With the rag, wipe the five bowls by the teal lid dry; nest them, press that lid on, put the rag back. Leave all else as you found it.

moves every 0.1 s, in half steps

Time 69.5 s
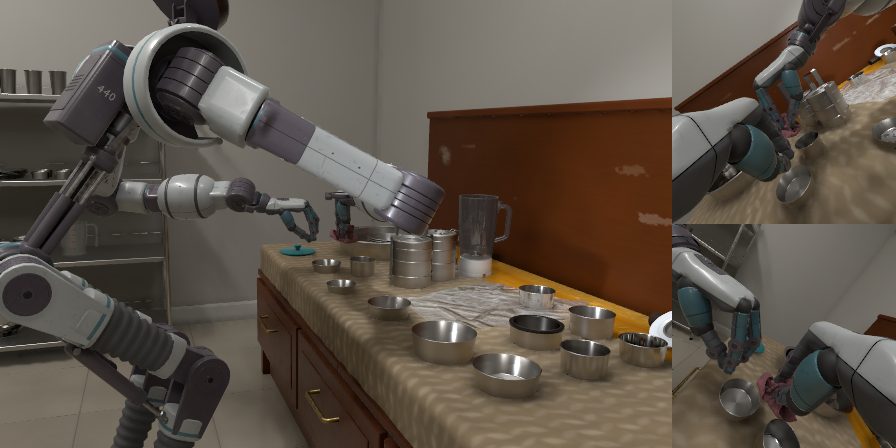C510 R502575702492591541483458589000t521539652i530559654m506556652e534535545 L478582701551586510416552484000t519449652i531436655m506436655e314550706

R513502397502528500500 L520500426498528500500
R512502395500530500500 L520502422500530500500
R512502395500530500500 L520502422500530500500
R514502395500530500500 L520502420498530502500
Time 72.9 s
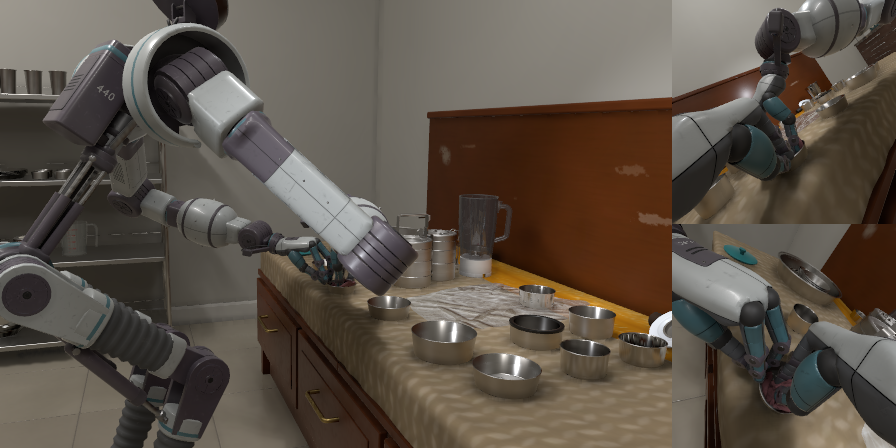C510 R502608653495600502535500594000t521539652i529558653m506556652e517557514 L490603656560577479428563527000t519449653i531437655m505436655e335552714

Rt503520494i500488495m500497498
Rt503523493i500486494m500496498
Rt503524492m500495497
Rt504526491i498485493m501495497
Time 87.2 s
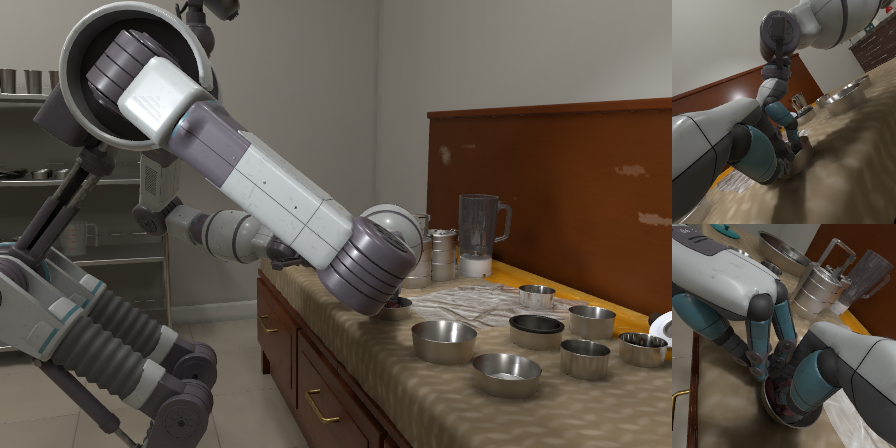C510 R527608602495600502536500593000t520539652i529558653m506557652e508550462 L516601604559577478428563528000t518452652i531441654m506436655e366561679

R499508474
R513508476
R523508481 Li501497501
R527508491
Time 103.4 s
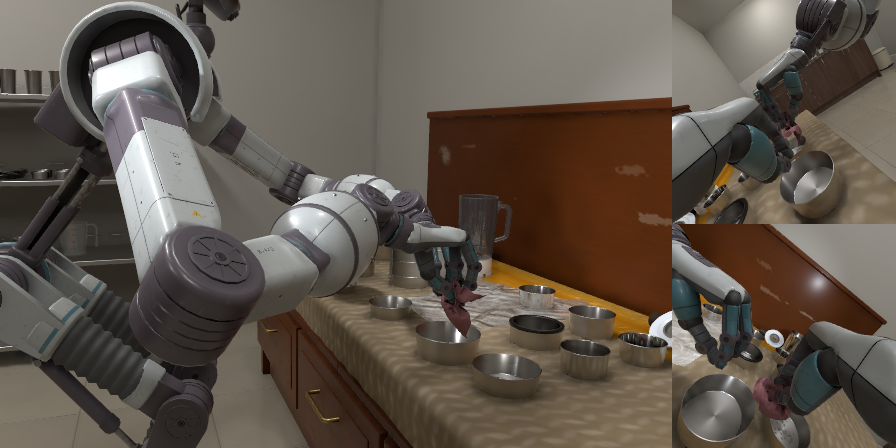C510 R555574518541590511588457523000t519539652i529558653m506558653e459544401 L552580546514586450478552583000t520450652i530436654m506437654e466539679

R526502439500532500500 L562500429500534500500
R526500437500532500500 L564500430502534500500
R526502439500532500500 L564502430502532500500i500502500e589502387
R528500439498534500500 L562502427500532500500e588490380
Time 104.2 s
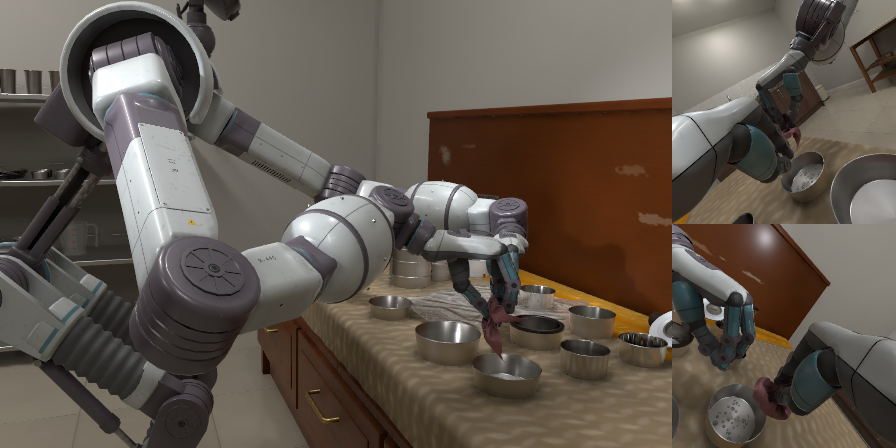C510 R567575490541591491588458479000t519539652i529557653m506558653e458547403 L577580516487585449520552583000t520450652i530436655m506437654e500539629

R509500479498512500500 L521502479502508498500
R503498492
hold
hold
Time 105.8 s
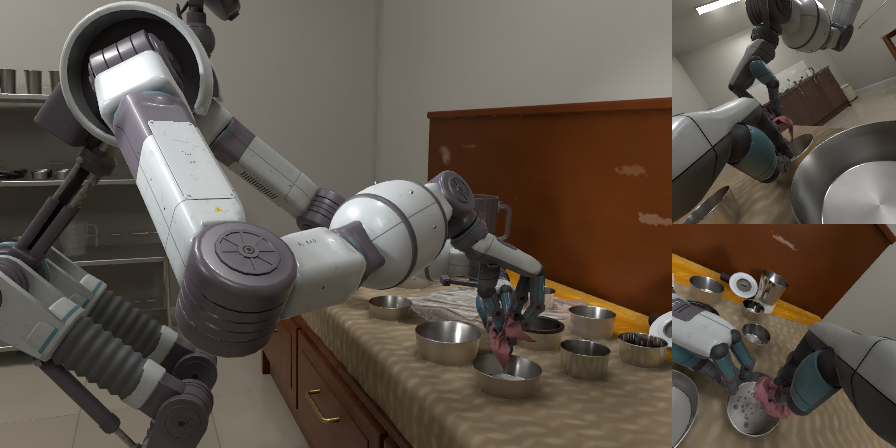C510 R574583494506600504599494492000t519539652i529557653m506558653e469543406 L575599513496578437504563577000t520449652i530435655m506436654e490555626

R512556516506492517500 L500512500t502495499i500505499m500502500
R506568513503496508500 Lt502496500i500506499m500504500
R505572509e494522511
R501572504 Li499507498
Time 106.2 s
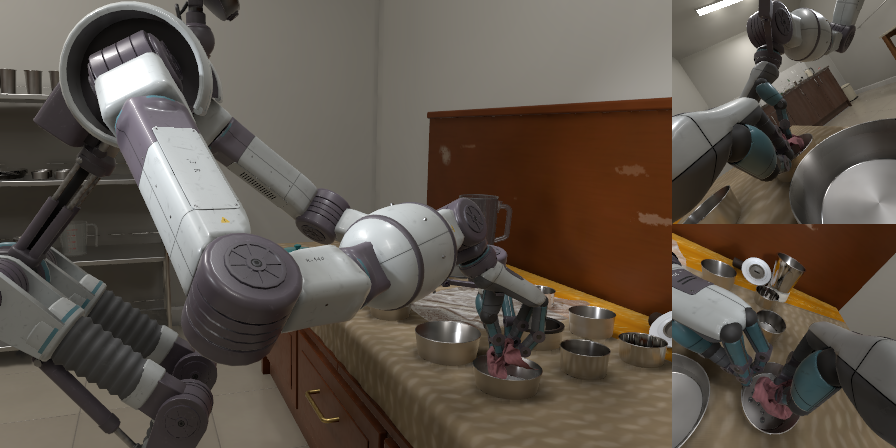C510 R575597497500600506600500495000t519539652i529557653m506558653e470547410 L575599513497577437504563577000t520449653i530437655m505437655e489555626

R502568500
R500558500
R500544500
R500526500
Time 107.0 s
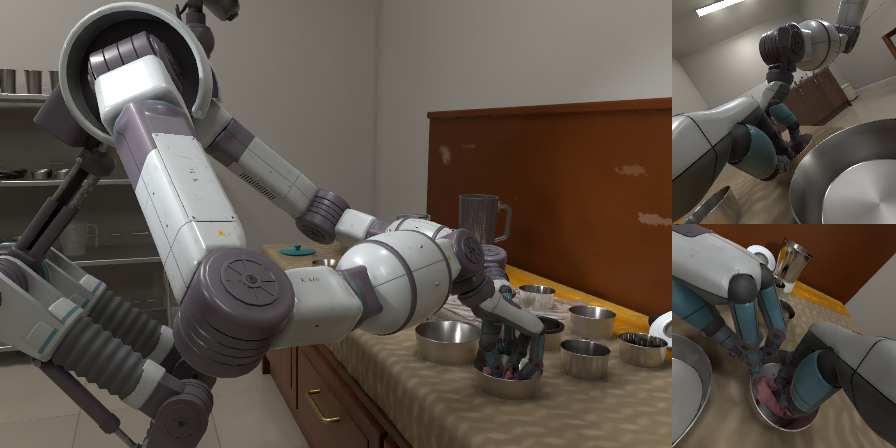C510 R575608497501600506600500494000t519539652i529557653m506558653e467552412 L575599513497577437505563577000t520450653i530438655m505437655e489555626

R505506509 L500508500
R508506519 L500506500
R500506528
R490506527 L500506500
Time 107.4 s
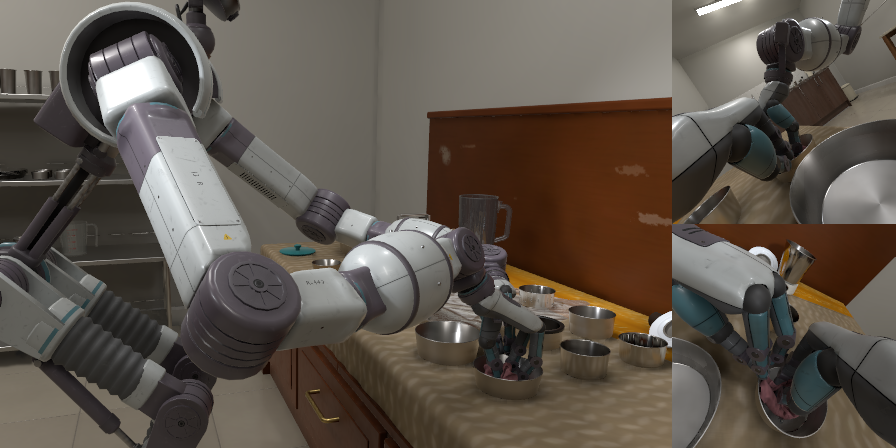C510 R575608501500600506600500494000t519539652i529557653m506558653e469553414 L575599513497577437504563577000t520450653i530438655m505437655e489555626

R478506511
R473506492e484490482
R477508475
R488508466
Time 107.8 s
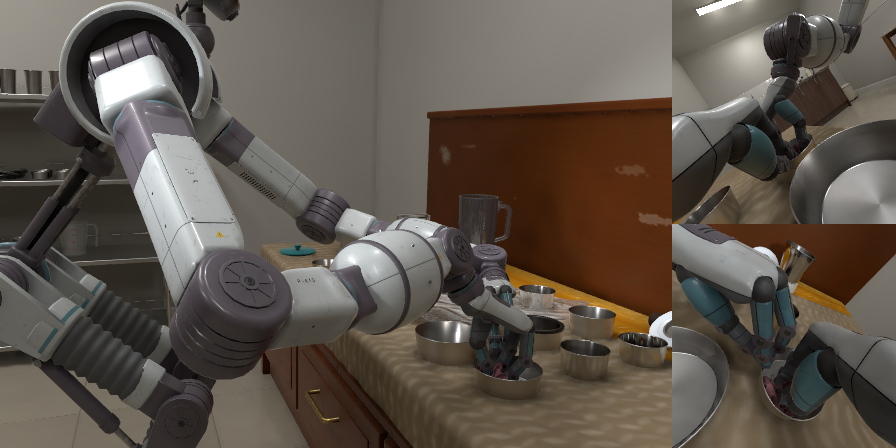C510 R571608500501600506600499494000t519539652i529557653m506558653e466552412 L575599513497578437504563577000t520450653i530438655m505437655e489555626

R501506464
R512508467
R523508477
R529506492
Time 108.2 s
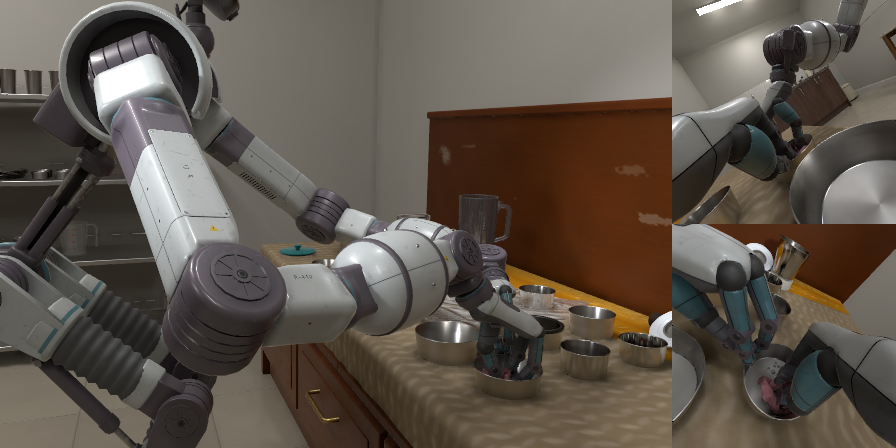C510 R574608494500600506600500494000t519539652i529557653m506558653e465550409 L575599513497578437504563577000t520450653i530438655m505437655e489555626

R529506510
R523506523
R512508532
R502508534
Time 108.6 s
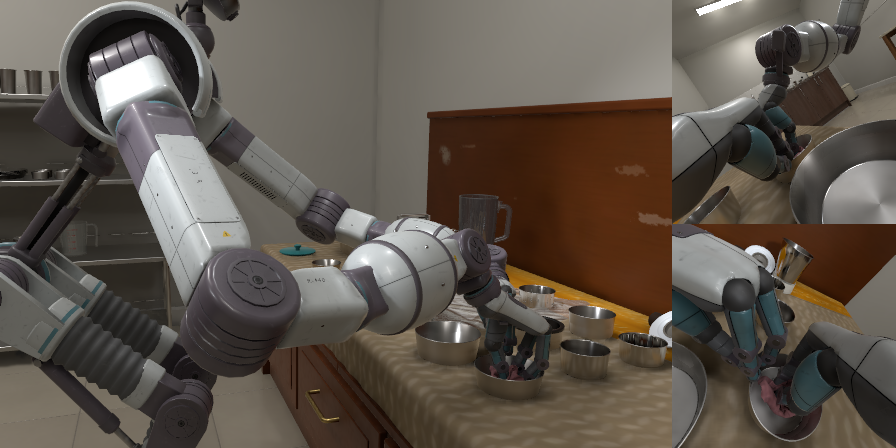C510 R577608498501600506600500494000t519539652i529557653m506558653e469552413 L575599513497578437504563577000t520450653i530438655m505437655e489555626

R488508533
R477508523e498504502
R471508506
R471508490
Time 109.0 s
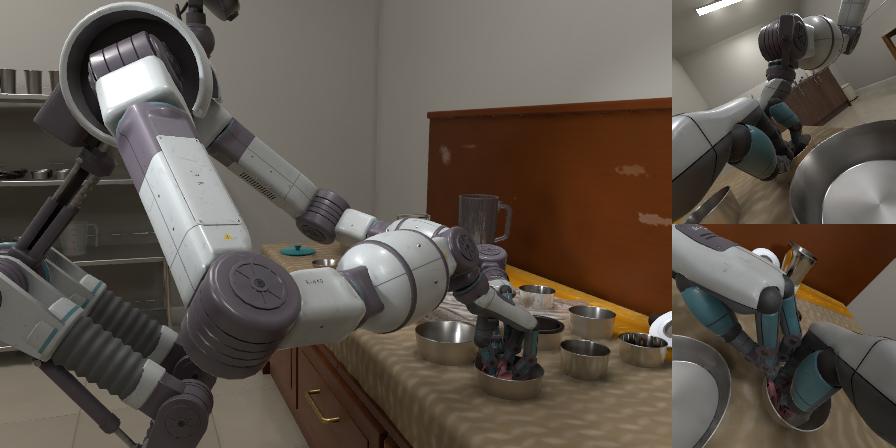C510 R573608502501600506600500494000t519539652i529557653m506558653e469553414 L575599513497577437504563577000t520450653i530438655m505437655e489555626

R477508475
R486508466
R499508464
R513508465
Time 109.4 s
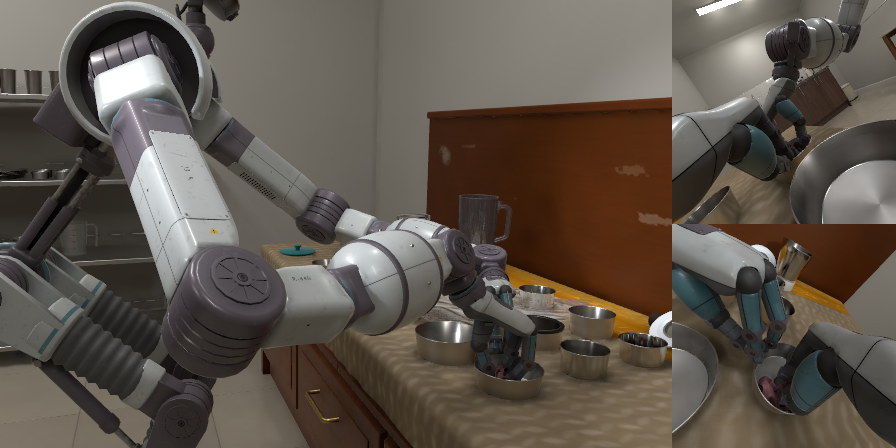C510 R571608496501600506600500494000t519539652i529557653m506558653e465551410 L575599513497577437504563577000t520450653i530438655m505437655e489555626

R523508477
R529508492
R529508510
R523508523
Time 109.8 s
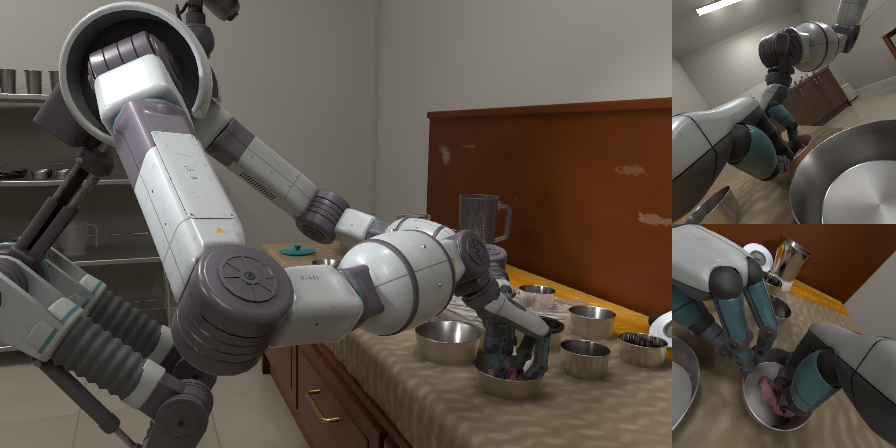C510 R576608495500600506600500494000t519539652i529557653m506558653e467551411 L575599513497578437504563577000t520450653i530438655m505437655e489555626

R512508532
R502508534
R488508533e506510513
R477508523
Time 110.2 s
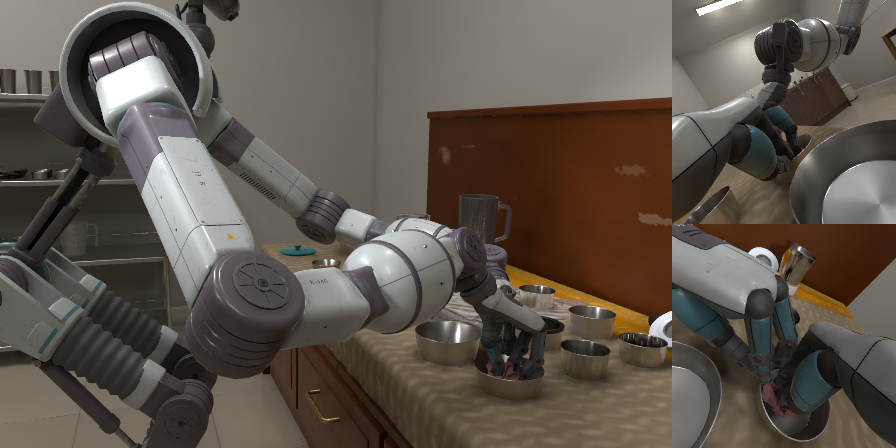C510 R577608501501600506600500494000t519539652i529557653m506558653e470554415 L575599513497578437504563577000t520450653i530438655m505437655e489555626

R471508506
R469508490
R477508475
R488508468
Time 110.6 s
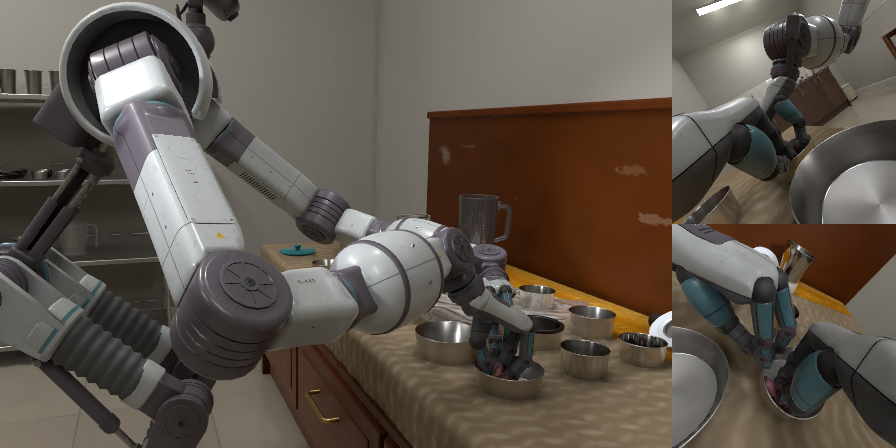C510 R571608499501600506600500494000t519539652i529557653m506558653e466553412 L575599513497577437504563577000t520450653i530438655m505437655e489555626

R506508472
R518506484
R519488494
R512466502
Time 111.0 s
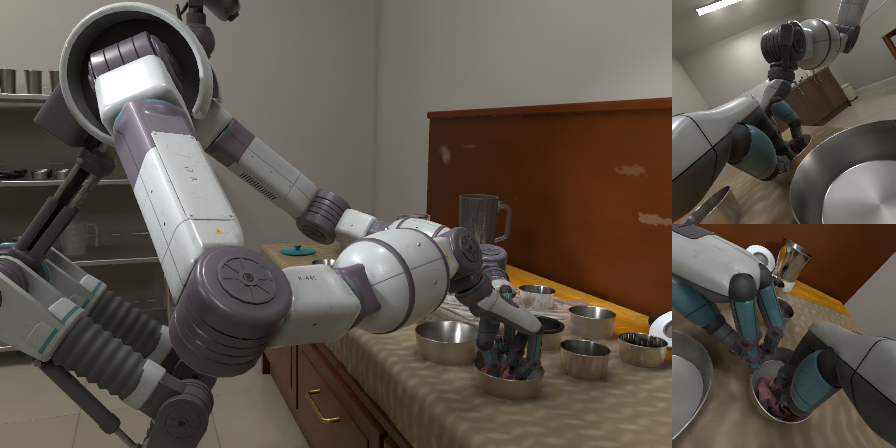C510 R574606496500600506600500494000t519539652i529557653m506558653e466551411 L575599513497577437504563577000t520450653i530438655m505437655e489555626

R508438501e517476492
R506418501e520468488
R503410494e516466484
R497414490499500496500e509468479 L500502500
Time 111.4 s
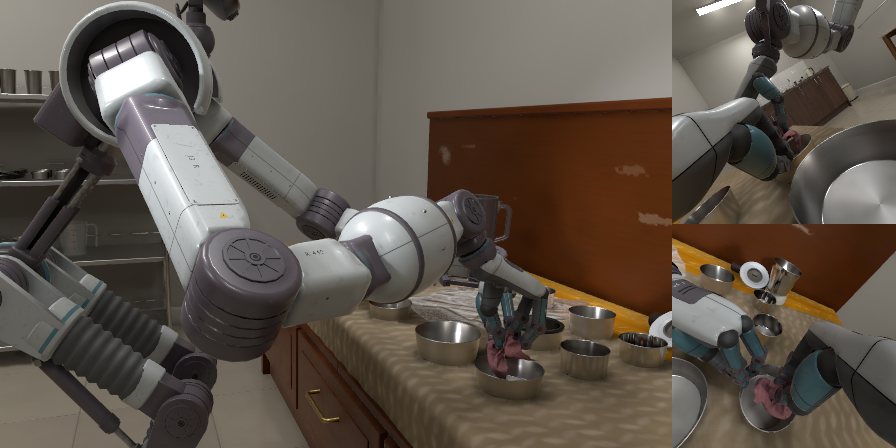C510 R575592496501600506600499494000t519539652i529557653m506558653e470545408 L575599513497577437504563577000t520450653i530438655m505437655e489555626

R490428483496500485500 L500484500502500500500
R485446478495500475500 L500460502504500501500
R481462477494500471500 L500432502510500499500t502499500i500498500m500497500e519460537
R479476479494502469500 L500420502516500498500i500498500e529442542
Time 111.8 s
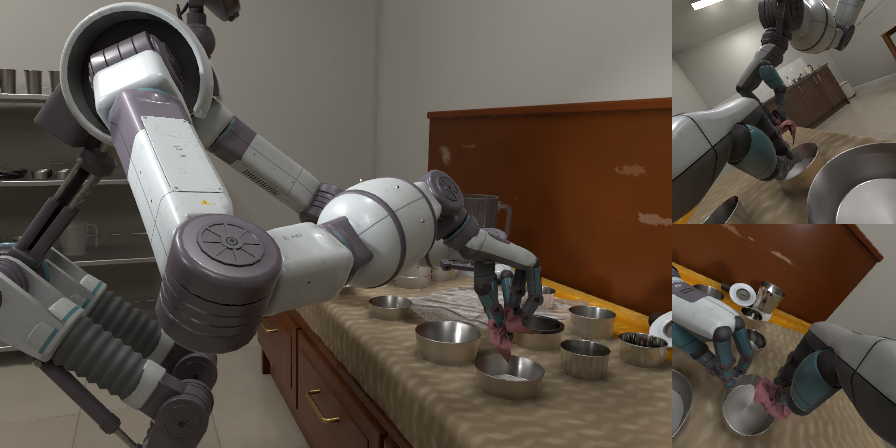C510 R572578491519598502598481495000t519539652i529557653m506558653e465540401 L575589513497581441504559581000t520451653i530438655m505437654e491552630

R480484481494502469500 L502428502518500498500i500499500e530440536
R480488481494500469500 L500448502514500500500t502496499i500500499m501500500e523452523
R484490484495500473500 L500474500508500501500i500500499
R487492488497500479500 Lt502494498i500500499m500501499
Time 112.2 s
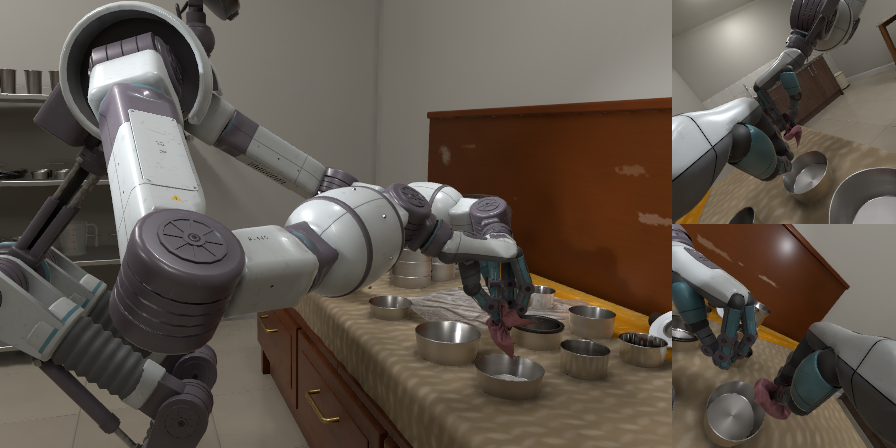C510 R570575488537593499593463495000t519539652i529557653m506558653e456538396 L575580514498586448505552586000t519451654i530439654m506436654e496541636

R493498495498500488500 Lt502497499i500498500
Li500498500m499500500
R500500500
hold
Li501498500m501500500
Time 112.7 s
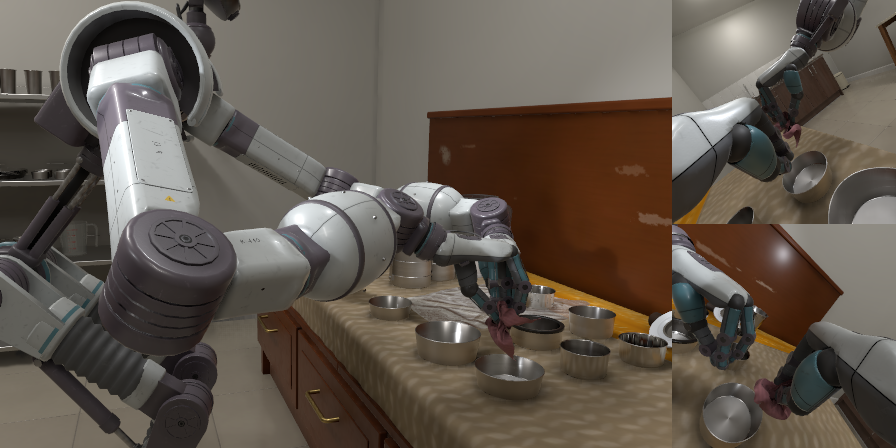C510 R569574487542591498590458495000t519539652i529557653m506558653e453538395 L575581514497586448504552586000t519452653i530439654m505436654e496541636

Lt502497499i501497500
Li501497500
Li500497500
Li500498500
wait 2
Lt501497499i501497500
Li501497500
Li500497500
Li500497500m500501500
Li500497500
Li501497500
Li501497500
Li501497500
Li500497500
Li500497500
Li500496500
Li500496500
Li501496500
Li501497500
Li501497500
Li500496500
Li500496500
Li500496500
Lt501498499i501496500
Li501496500
Li501497500
R500500498 L500500500500498500500t501497499i501494501
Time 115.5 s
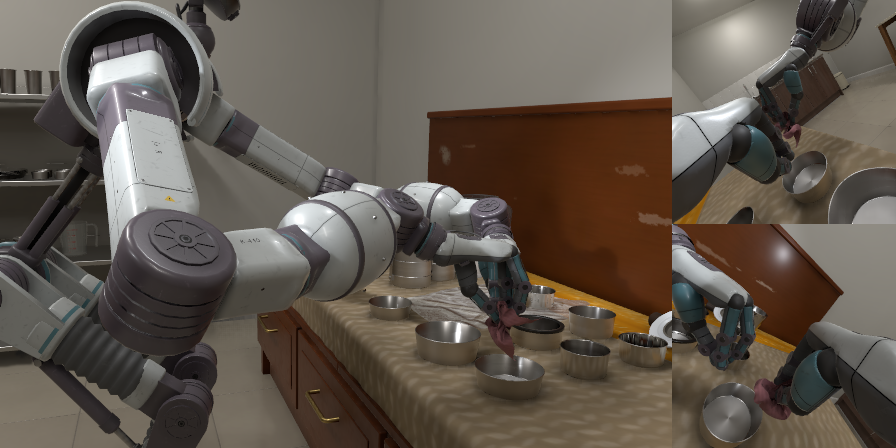C510 R569574487542591498590458495000t519539652i529557653m506558653e453538395 L575581514497586448504552586000t519452653i531439654m506437654e496542636

R502498488500502500500 L495500495502490500500t501500500i501494501m500497500
R501496478500504498500 L491500493502480500500t501507500i501487501m500491500
R500492472500504498500 L485498488502472500500t501511500i500485500m500487500
R500492470498504498500 L483498488502468500500i499485500
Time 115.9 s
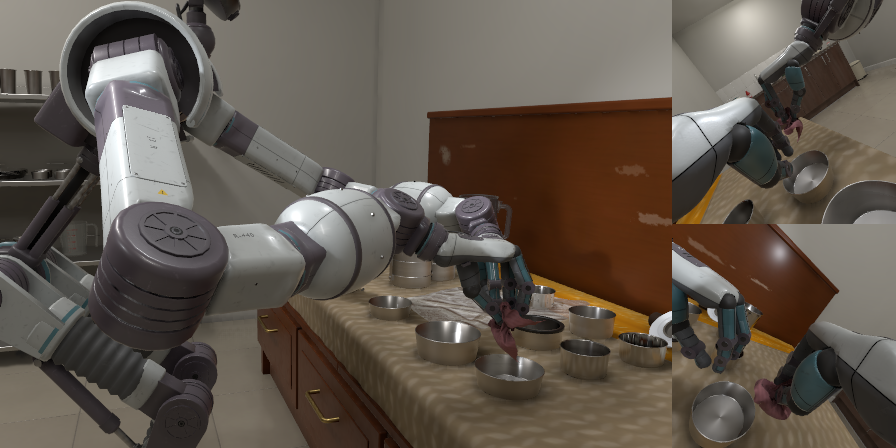C510 R569573482543590497590457493000t519539652i529557653m506558653e452536393 L573581512505587450491550586011t520459653i531427655m506427654e494542641

R503490462498504498500 L484498486500466500500i499492499e492478547
R502490456500506498500 L485500488500466500500t500501500
R502490456500506498500e487464478 L487500488500470500500
R501490464498506498500e490468481 L487498490500476500500e513454524
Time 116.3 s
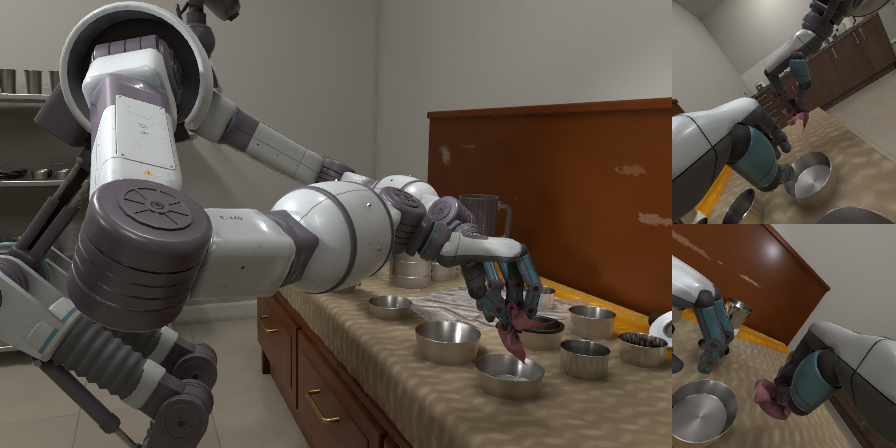C510 R569571473544589495589455490000t519539652i529557653m506558653e449530389 L571581510516587453471549582018t520462653i531422654m506424654e494534650

R502490466499504496500 L487498490500478500500e506472517
R502494468500504498500 L485500490500480500500t501499500i500501500e491512507
R502492466500504498500 L487498488500480500500t501499501i499501500e474550497
R500492466498504498500 L489500491502478500500e459576487
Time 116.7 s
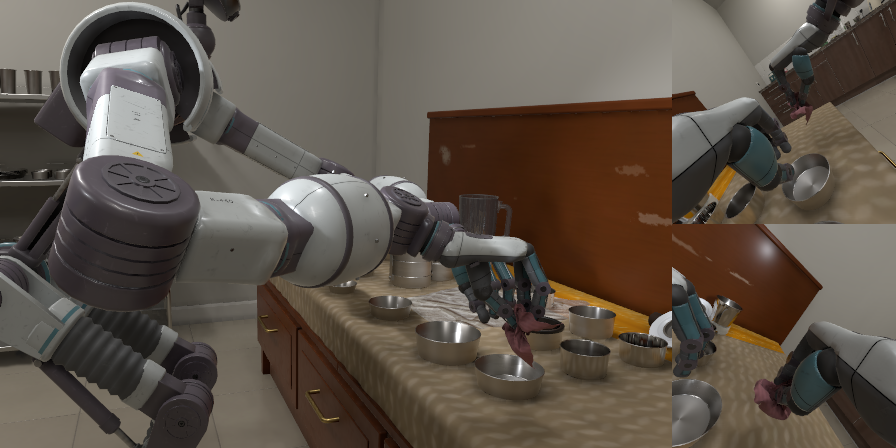C510 R570570467546589494588454488000t519539652i529557653m506558653e447524385 L568581508521587456460549578018t521461653i530423654m506424654e492536652

R501490460498506498500 L489500489502472500500e445598473
R502490456500508498500 L488500486502468500500e435614457
R502488452499506496500 L488500486502466500500e433614445
R502488454499506496500 L488500486502464498500e435602439
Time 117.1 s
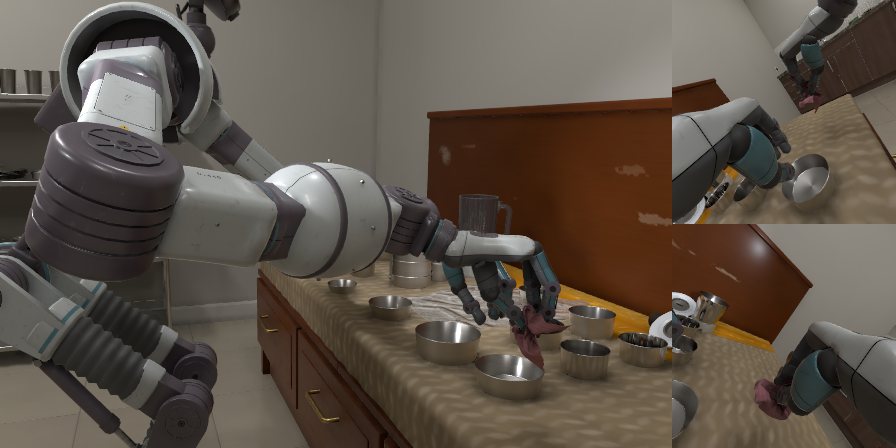C510 R570567457548587491586451484000t519539652i529557653m506558653e444516382 L566580505530588463442548566017t521461653i530423654m506424654e481556644

R501490460500506498500 L486500484502464498500
R502492468500504498500 L486502484502464500500
R501494474498504498500 L488502486504468501500
R501496478 L489500489504474499500
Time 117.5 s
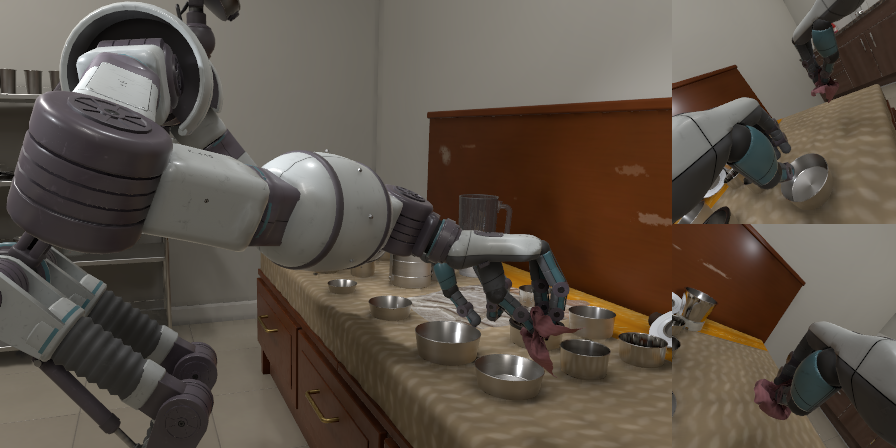C510 R571566450549587489585450481000t519539652i529557653m506558653e442509379 L563580503537588472428547551017t521461653i530423654m506424654e470572630

R500496486 L493500495502484498500
hold
hold
hold
hold
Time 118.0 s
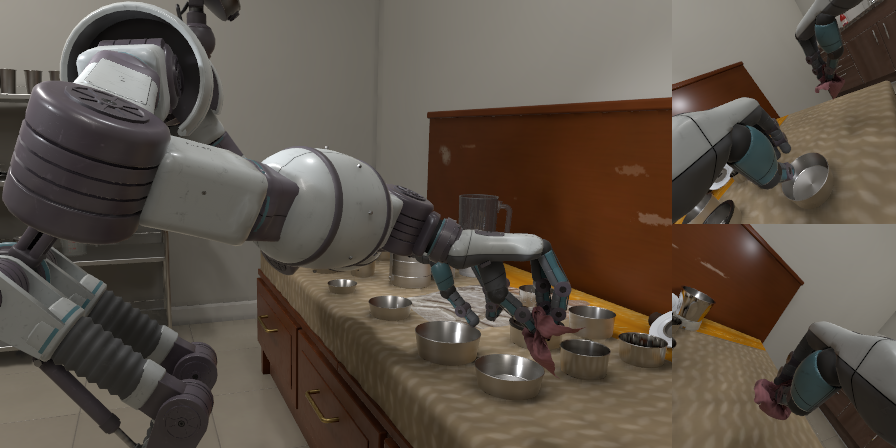C510 R571565449549587489585450481000t519539652i529557653m506558653e442507379 L563580503539588474426547548017t521461653i530423654m506424654e467576626

L500500498
hold
L500506500
L502522502502500502500
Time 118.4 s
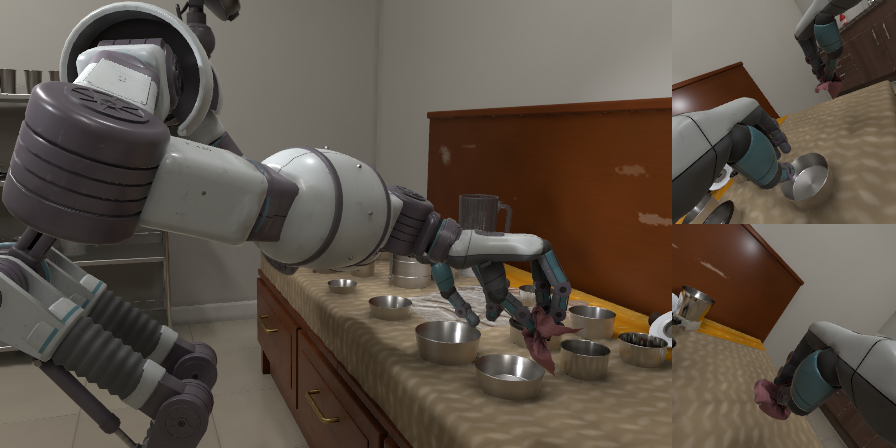C510 R571565449549587489585450481000t519539652i529557653m506558653e442507379 L563580502539588474426547548017t521461653i530423654m506424654e467576626

L502540502503500504500
L502560502505500507500
L501572504505500509500e492504499
L502570502503500506500e490506501
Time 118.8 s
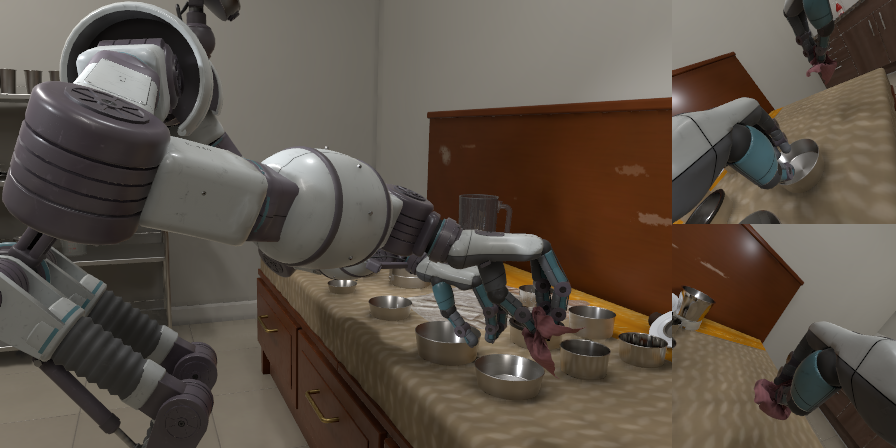C510 R571565449549587489585450481000t519539652i529557653m506558653e442507379 L563592503535591477424542550017t521461653i530423654m506424654e465577625

L502560502e486510498
L500548500e486510496
L500530500
L498514500
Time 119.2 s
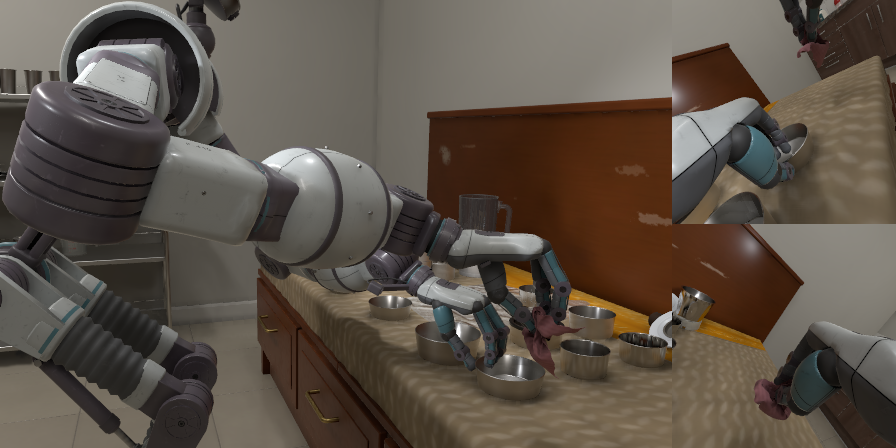C510 R571565449549587489585450481000t519539652i529557653m506558653e442507379 L563602503534591478423541550017t521461653i530423654m506424654e463579625

L498504500
hold
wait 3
L500500502
hold
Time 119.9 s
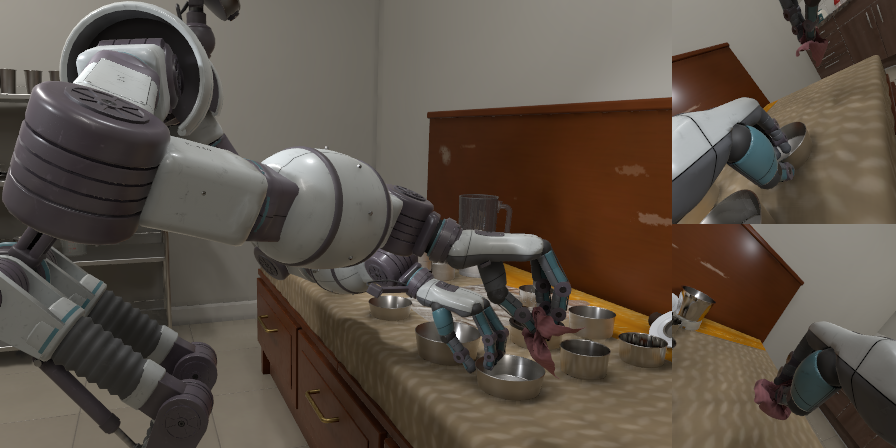C510 R571565449549587489585450481000t519539652i529557653m506558653e442507379 L563603503534591478424541550017t521461653i530423654m506424654e462579625

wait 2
Lt500497500i500502500m500502500
Lt500494500i500504500m500505500
Li500504500
Lt500494500i500505500m500505500
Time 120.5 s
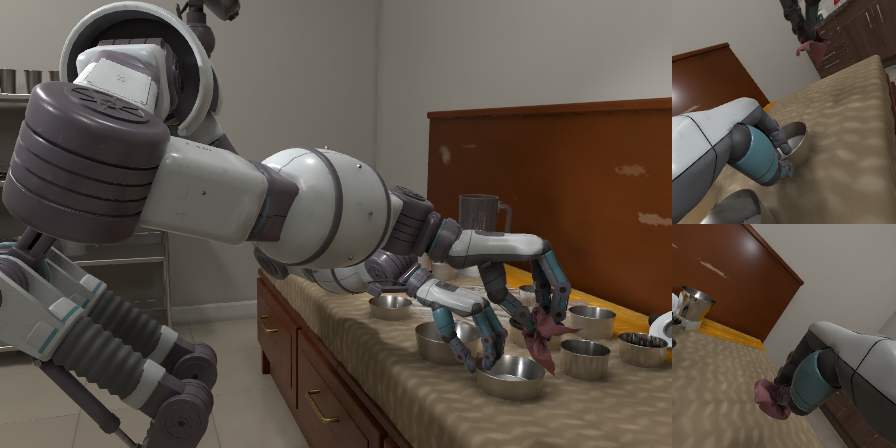C510 R571565449549587489585450481000t519539652i529557653m506558653e442507379 L563603504534591478423541550009t521457654i530426654m506428654e462579625

Lt500500499i500505500m500505500
Li500505500m500505500
Lt500502500i500505500m499500500
Li500505500
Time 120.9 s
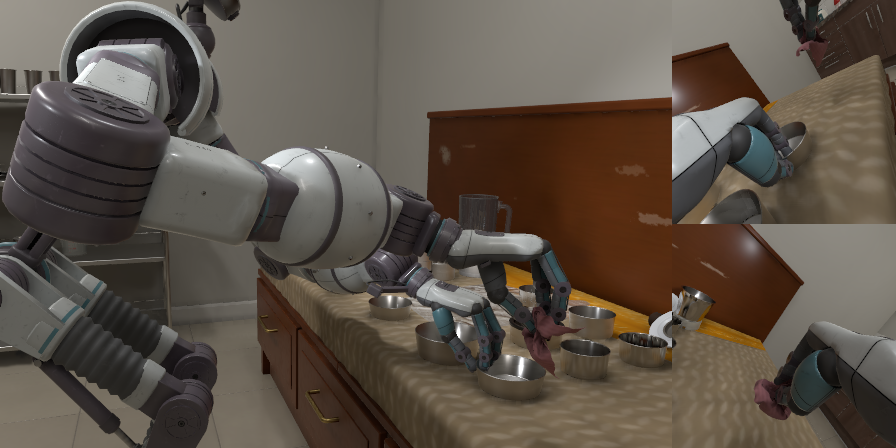C510 R571565449549587489585450481000t519539652i529557653m506558653e442507379 L563603504534591478424541550004t521457653i530432655m506432655e462579625

Lt501495499i500503499m500502499
Lt501487496i500506497m501505498
L500492500
L500472502t501487496i500507497m500504498
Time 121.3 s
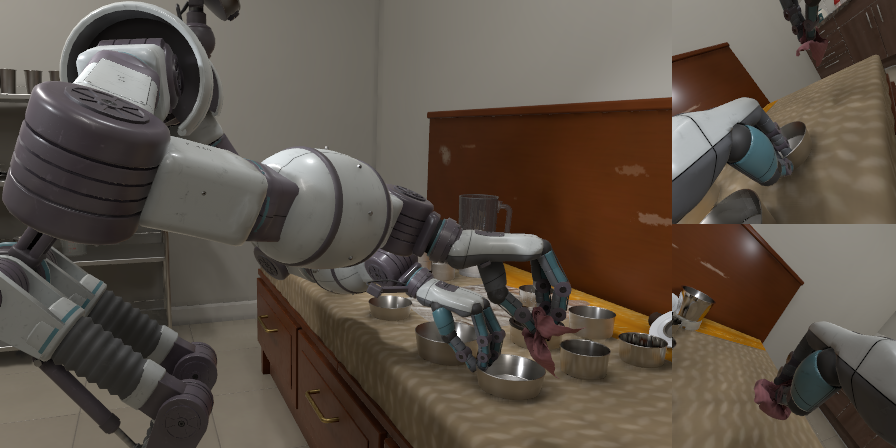C510 R571565449549587489585450481000t519539652i529557653m506558653e442507379 L563602504534591478423541550001t522454653i530434654m506432654e462579625

L497448508t501485495i500509496m500505498
L489432521t502484494i499511495m500506497
L481426538t502483494e511480542
L470438561t502481493i499513495m500508497e496480564
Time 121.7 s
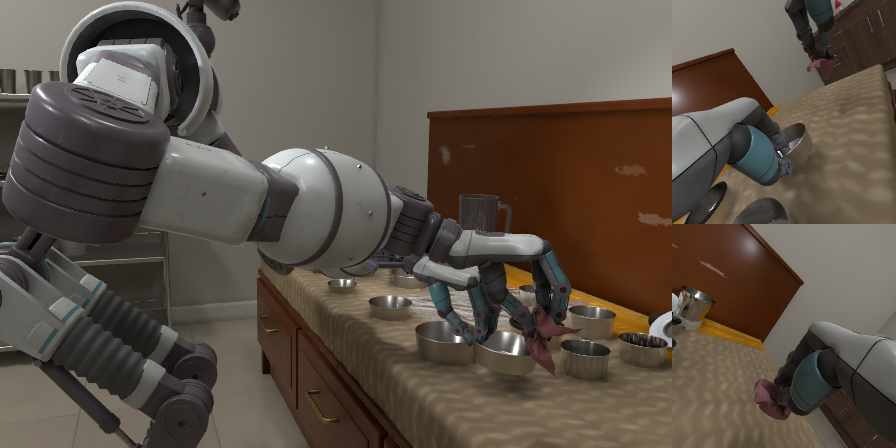C510 R571565449549587489585450481000t519539652i529557653m506558653e442507379 L561590508534591478424541550000t522453652i529434654m506432654e464576630

L459454579t502478492i500515494m501509496e478484580
L452468591t503477491i500516493e462484590
L452474593e456482593
L454478593e454478591
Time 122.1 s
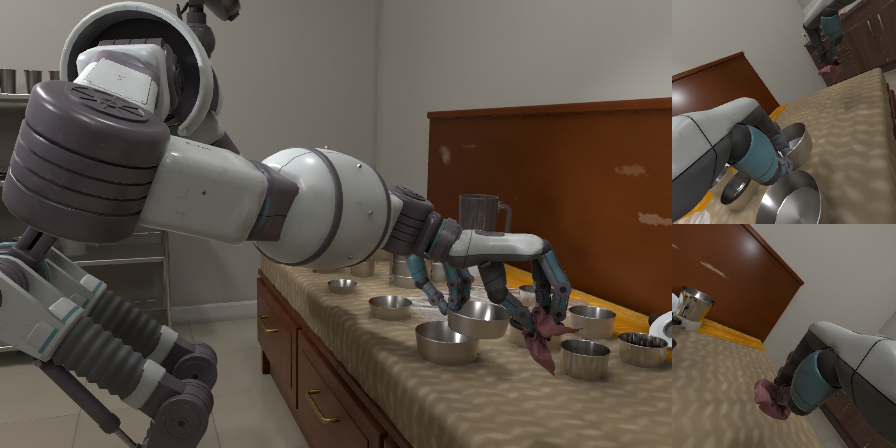C510 R571565449549587489585450481000t519539652i529557653m506558653e442507379 L553582523534591478424541550000t522453652i530434654m507433654e457572648

L457482585e455476583
L465486566e463476566
L476490543
L489494521
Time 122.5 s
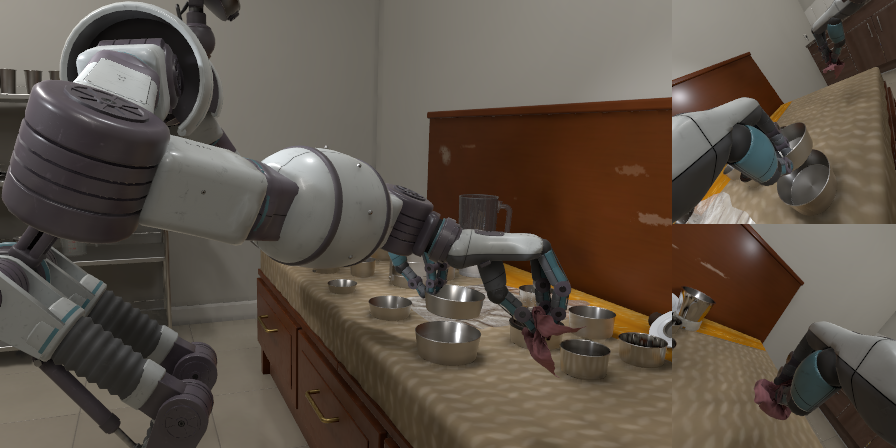C510 R571565449549587489585450481000t519539652i529557653m506558653e442507379 L544578540534591478424541550000t522453652i530434654m507433654e449568662

hold
hold
L500500500
hold
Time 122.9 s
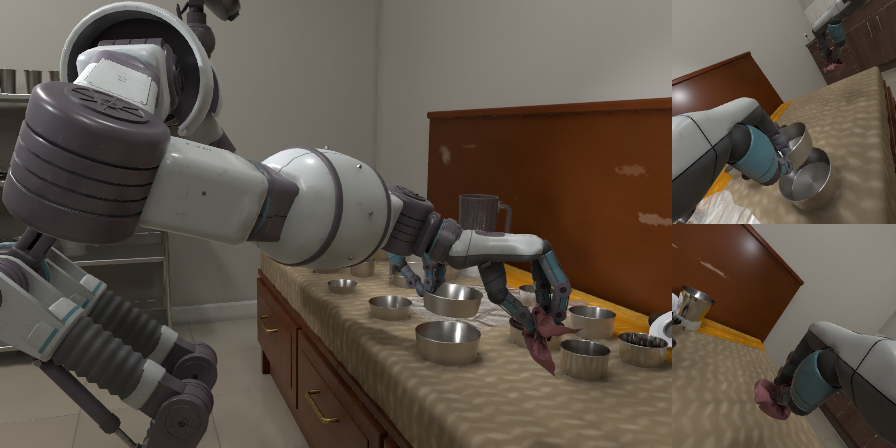C510 R571565449549587489585450481000t519539652i529557653m506558653e442507379 L544578541534591478423541550000t522453652i530434654m507433654e449568663

L500510500503500504500
L500526500507500511500
L500540502510500515500
L500548502512500520500
